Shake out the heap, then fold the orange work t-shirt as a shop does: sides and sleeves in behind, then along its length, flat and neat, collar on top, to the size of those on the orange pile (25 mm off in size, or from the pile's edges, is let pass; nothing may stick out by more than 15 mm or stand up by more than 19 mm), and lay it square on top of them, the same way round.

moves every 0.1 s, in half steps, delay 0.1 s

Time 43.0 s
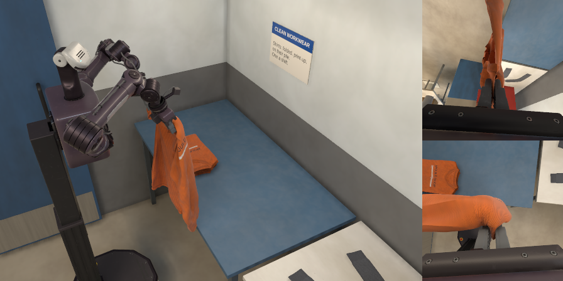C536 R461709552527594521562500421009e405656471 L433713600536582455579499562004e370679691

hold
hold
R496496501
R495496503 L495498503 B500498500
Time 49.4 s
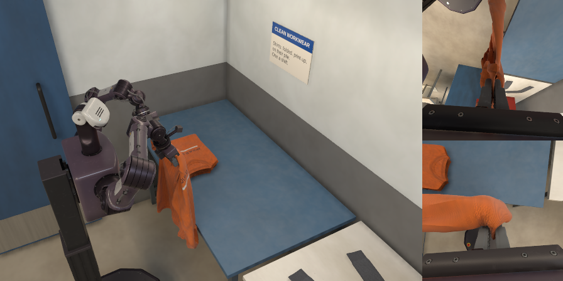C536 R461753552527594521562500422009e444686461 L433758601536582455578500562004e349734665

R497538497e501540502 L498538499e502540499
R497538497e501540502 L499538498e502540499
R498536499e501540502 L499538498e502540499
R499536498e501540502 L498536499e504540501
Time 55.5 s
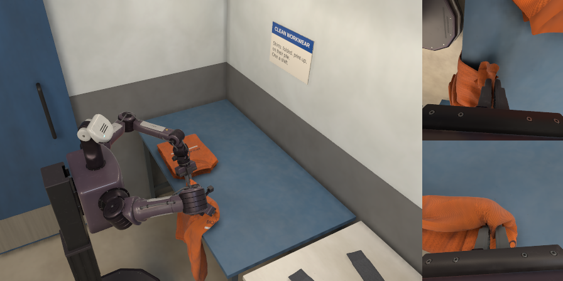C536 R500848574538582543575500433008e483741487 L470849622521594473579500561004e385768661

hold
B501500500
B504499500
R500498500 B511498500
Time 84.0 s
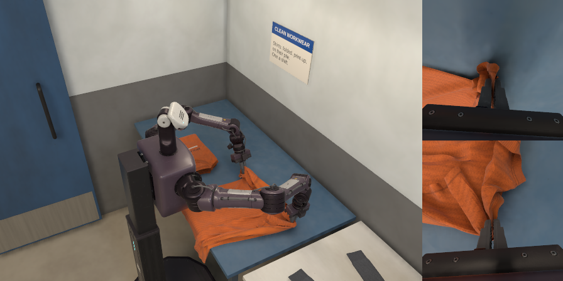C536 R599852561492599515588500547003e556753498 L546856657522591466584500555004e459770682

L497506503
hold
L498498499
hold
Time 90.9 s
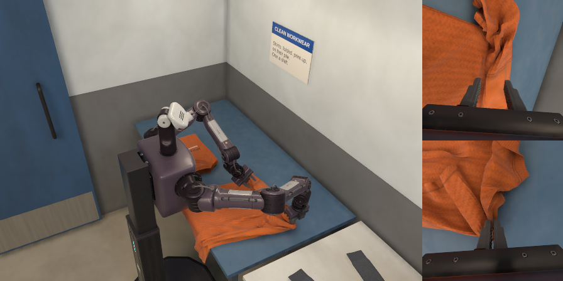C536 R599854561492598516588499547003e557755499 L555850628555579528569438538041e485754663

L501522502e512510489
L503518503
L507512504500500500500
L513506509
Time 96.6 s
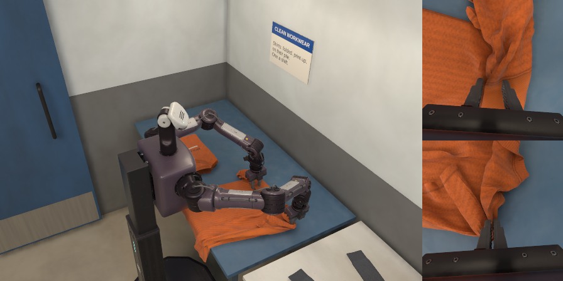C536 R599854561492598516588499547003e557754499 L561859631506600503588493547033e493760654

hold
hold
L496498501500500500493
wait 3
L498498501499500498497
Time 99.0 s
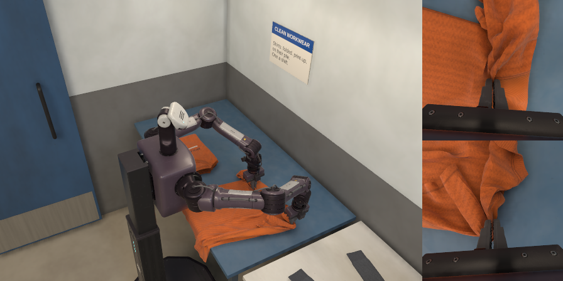C536 R599854561492598516588499547003e557754499 L557859629506600504588493547002e492759655

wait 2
R499494502501500498500 L499492504499500498500
R499490504503500495500 L502482506501500496500
R501484504504502493500 L504472509503500495500
R505480505506502490500 L505464513502500493500
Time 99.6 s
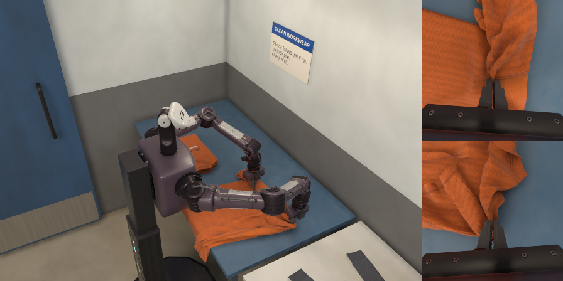C536 R599853561494598517588498547003e556754498 L558858630507600504588492547002e491758656

R506476507507502488500 L508454514504500491500
R506474509507502486500 L508452516504500491500
R512474513508502483500 L514456523503500489500
R519478516508502481500 L522466527505500486500
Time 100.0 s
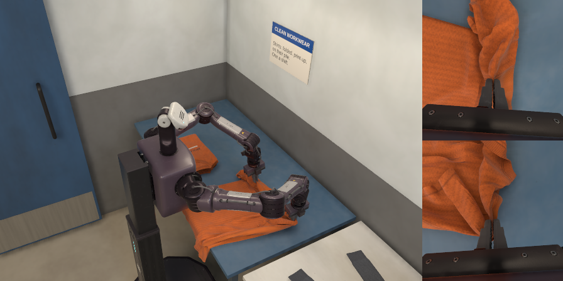C536 R601849563503598521589488545003e555753493 L560848633513599507587485547002e488753659

R527484518510504481500 L531482533506500482500
R533488522511504480500e500500500 L537494540507498478500e487500514
R535492524511504479500 L538498544506498476500e489502513
R535490524511504479500 L538496542504500476500
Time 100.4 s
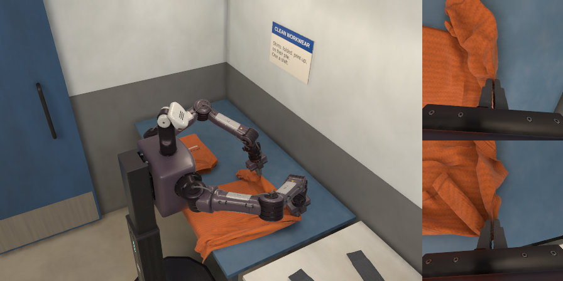C536 R607845567517594528587472541003e554753490 L567844640526596511584472546002e485751662

R530490519510504481500 L535496538505500478500
R525490516508504483500 L529496532503498481500
R518492514507502488500 L521496524502498485500
R511494510504502491500 L513498517503500489500
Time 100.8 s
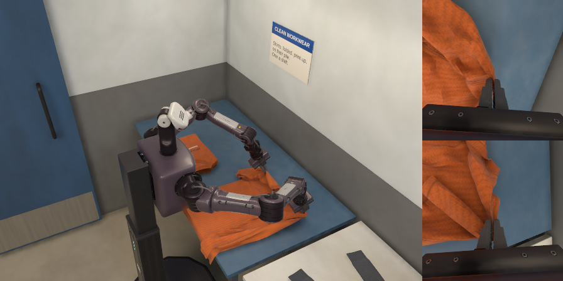C536 R614844572531589534583458536003e554754489 L575844649541590514578457546002e483752665

R505496505 L504498509
R501496502501500498500
hold
R496498499
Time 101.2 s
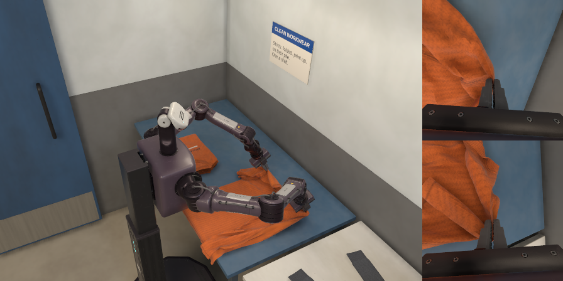C536 R616843573534587536582454534003e554755489 L577844651545588515576453545002e482753666

hold
hold
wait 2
R498502501 L499504502
R499506502 L499512504
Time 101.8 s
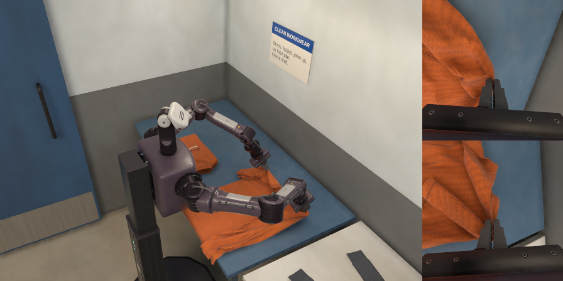C536 R616843573534587536582453534003e554755489 L577843651545588515576453545002e482753666

R499510502 L500520506
R501516502 L502526508
R500520500 L503532510
R500520500 L503536510
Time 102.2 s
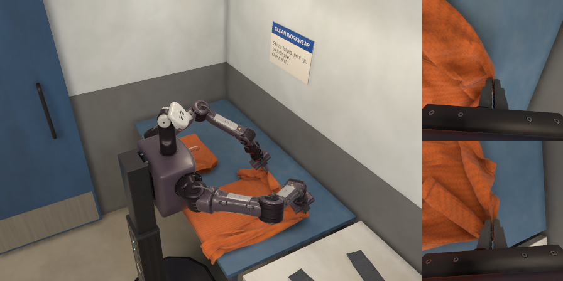C536 R616846573534587536582454534003e554756490 L578848652545588515576453545002e483756666

R500520500 L503534510
R499516502 L502528508e513516488
R499510502 L500522506
R498508501 L499512504
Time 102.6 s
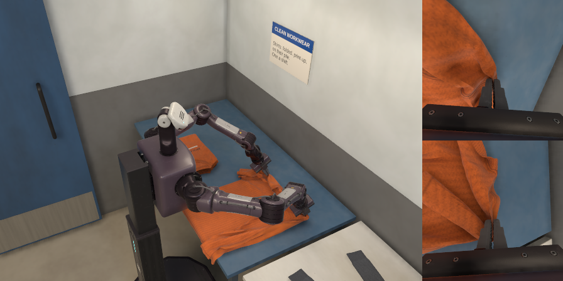C536 R617850573534587536582454534003e555758491 L579855654545588515576453545002e484760665

L497506503
hold
hold
hold
hold
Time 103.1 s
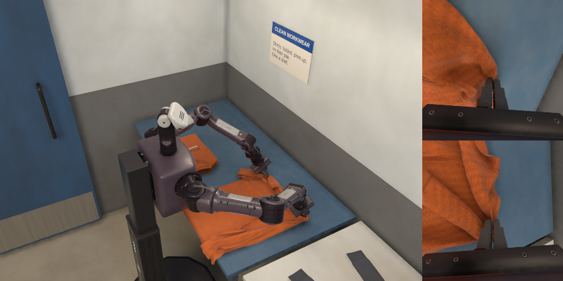C536 R617852573534587536582453534003e555759491 L580858654545588515576453545002e485761665

L498498501500500500531
hold
R498498501
hold
hold
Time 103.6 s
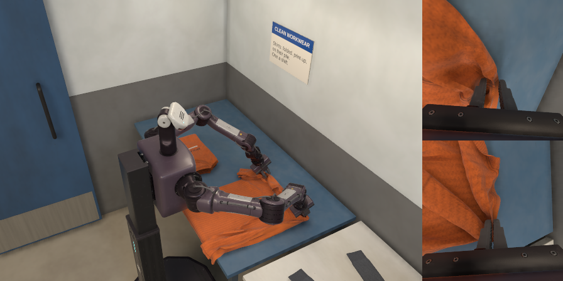C536 R617852573534587536582453534003e555759491 L580858654545588515576453545029e485761664

hold
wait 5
L494492502
L490482501
L485472500
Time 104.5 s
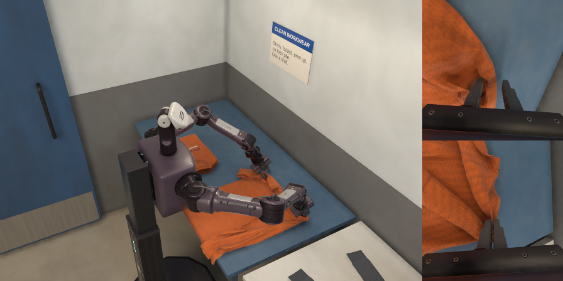C536 R617852573534587536582453534003e555759491 L579857654545588515576453545033e484760665

L481464499
L479458497499500502500
L475454500499500504500
L471454501498500509500
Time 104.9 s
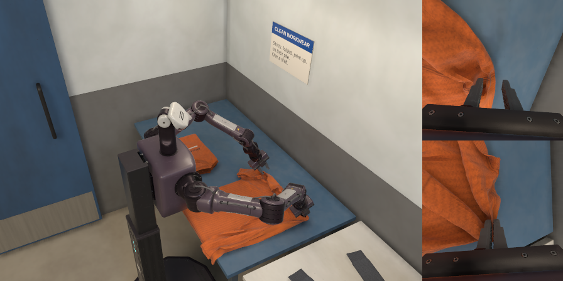C536 R617852573534587536582453534003e555759491 L575849654544588515577454545033e481756668

L469456500495500514500
L471460499495500514500
L473466501497500511500e497476497
L480474501498500509500
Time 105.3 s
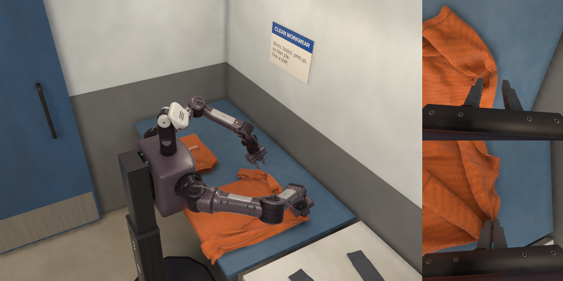C536 R617852573534587536582453534003e555759491 L569839654536592512580462546033e478750669

L486482502500500506500
L492490500
hold
hold
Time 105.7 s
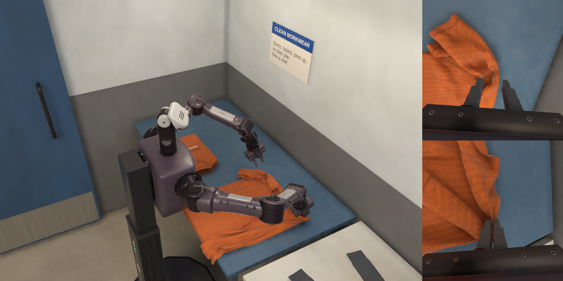C536 R617852573534587536582453534003e555759491 L567836654533594512582466546033e477747669

L499504498
L502510493503500497500
L505518488507500494500
L509524485506500492503
L510528483508500492500
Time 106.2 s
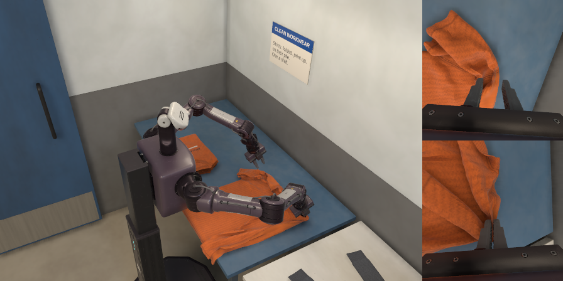C536 R617852573534587536582453534003e555759491 L568839653535593514581463545033e479748668

L511530480510500489500
L510530481510500489500
L509524485508500492500
L505518488507500494500
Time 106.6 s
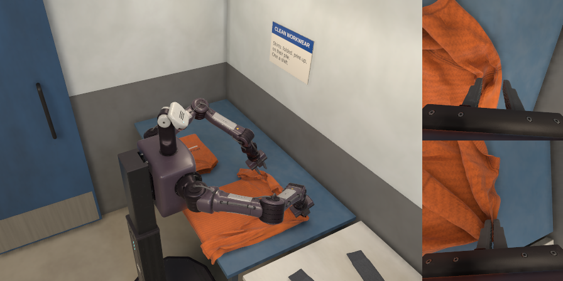C536 R617852573534587536582453534003e555759491 L571846649541589521578454543036e482752666

L502512493
L499506496501500498500
hold
hold
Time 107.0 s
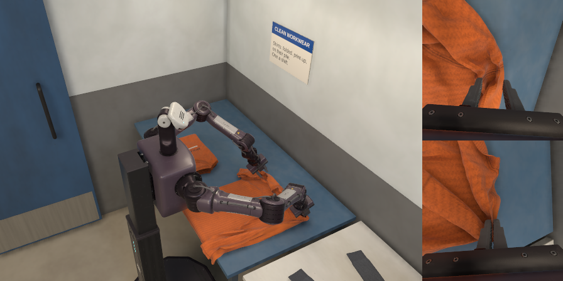C536 R617852573534587536582453534003e555759491 L573849647544587524576450541036e484754664

hold
L498498501499500502500
L496500499495500505497
L493504498494502510500
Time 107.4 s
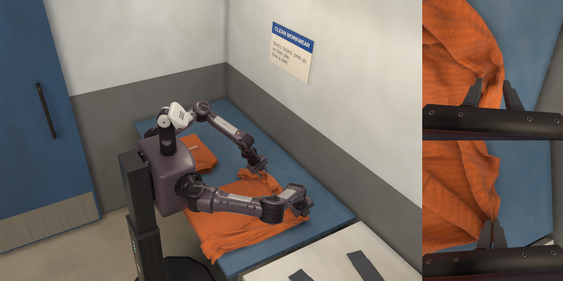C536 R617852573534587536582453534003e555759491 L573849647543587523577451541036e484754664

L493504496493502514500
L492504494490500517500e519500478
L492504494490500519500
L492504494490500519494
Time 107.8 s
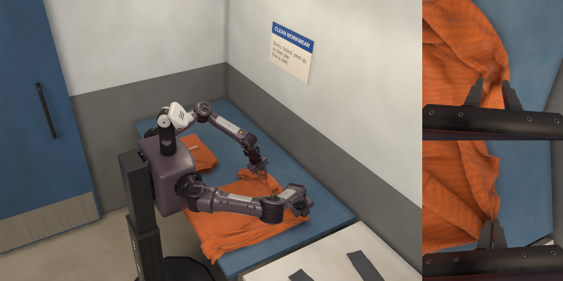C536 R617852573534587536582453534003e555759491 L572850646534592518582462543033e486754662

L490506494489500520491
L490504494489500520500
L493504496490500519500
L493510496493500514500
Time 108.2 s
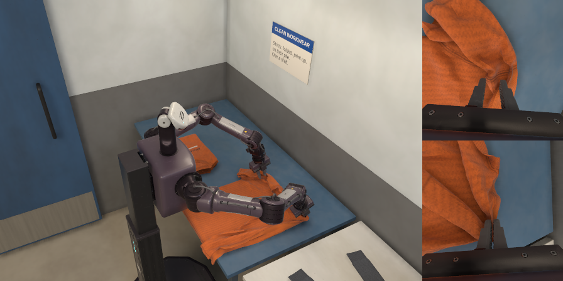C536 R617852573534587536582453534003e555759491 L570851644520598510586478546024e490755657

L493516498496500507500
L494520500
L496520501
L498518501
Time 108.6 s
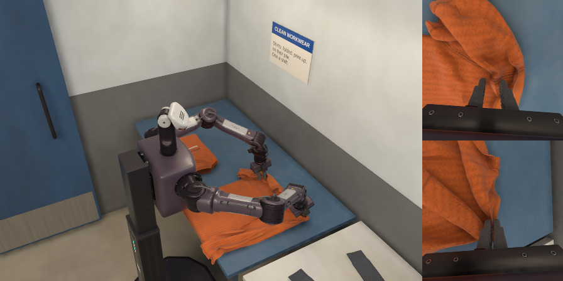C536 R617852573534587536582453534003e555759491 L570855644512599506587486546024e493758654

L498516501
L496512501
L496508501
L496504501
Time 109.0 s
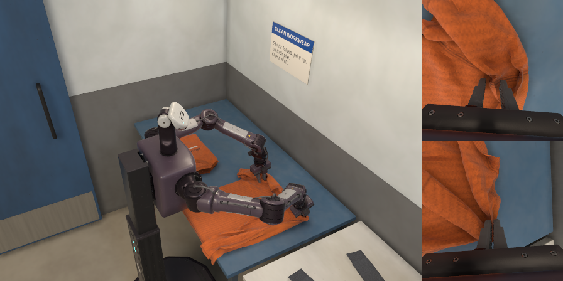C536 R617852573534587536582453534003e555759491 L570859644513599506588486546024e493761653

hold
hold
L496498501500500500493
hold
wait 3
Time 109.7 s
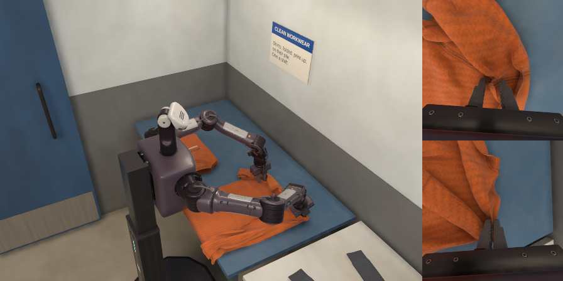C536 R617852573534587536582453534003e555759491 L570860644513599506588486546023e493761653

hold
L496498499500500500496
hold
L493498498500500500496
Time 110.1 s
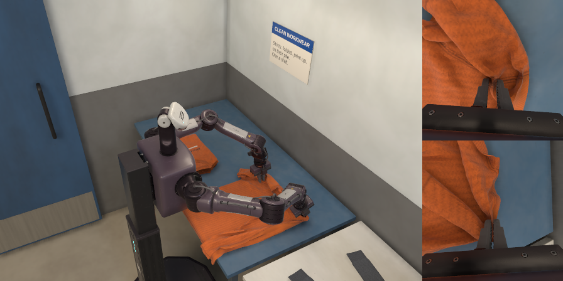C536 R617852573534587536582453534003e555759491 L570859644512599506588486546013e493761653

L491500498
L492500500
L491500498
L493498498500500500495
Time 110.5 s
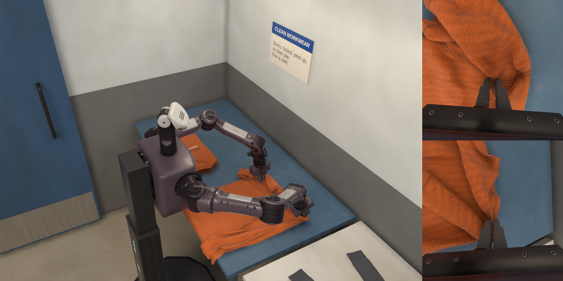C536 R617852573534587536582453534003e555759491 L569860643512599506588486546009e493761654

L491498498
L489500497
L491500498
hold
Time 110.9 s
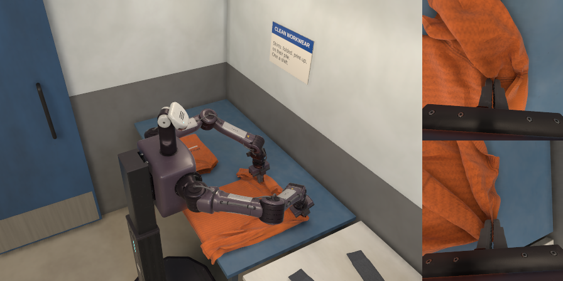C536 R617852573534587536582453534003e555759491 L568860643512599507588486546003e492761655

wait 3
R496490501500500500500 L499490502499500498500
R496484499 L499480504
R496476499499500502500 L502468508501500498500
R494468500 L504456509503500495500
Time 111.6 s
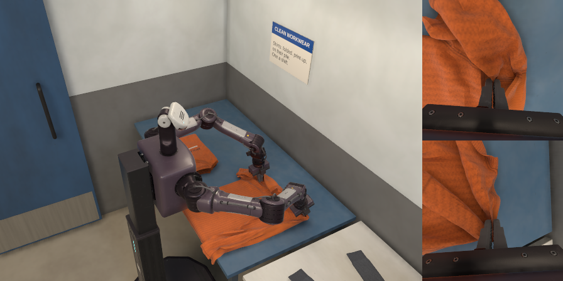C536 R617851573534587536582454534003e555758491 L568858643513599506587485546003e492760656

R494462500499500502500e499478504 L507448511502498493500
R493458498497500503500 L505444513502498493500
R493452498497498503500 L504440514504500491500
R493448498497498503500 L503438512501500489500e485468512
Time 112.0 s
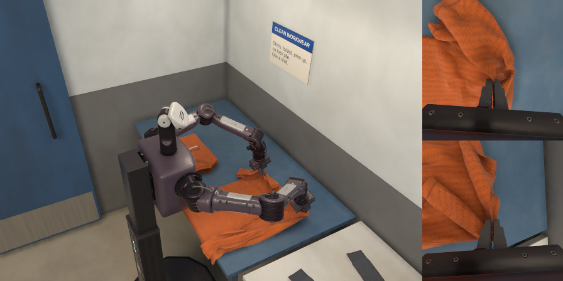C536 R616844573532588535583456535003e554754490 L570849645517598508586481547003e490754658

R491448496497500505500 L503438510501500489500e482464511
R491446496499500504500 L500440506501500487500
R493444498499500504500 L500440506501500487500
R491446498497500503500 L500440508501498487500
